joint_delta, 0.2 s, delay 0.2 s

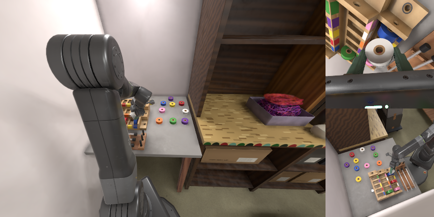R joints 30 23 94 34 47 40, 494 -212 129, 50 18 -85, -87 5 -50, 55. Torso joints 469. Base. Camera -97 -50 619, 66 -45 -60, -56 -83 0

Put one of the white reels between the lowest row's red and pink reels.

R436529451501550731495 B500500500
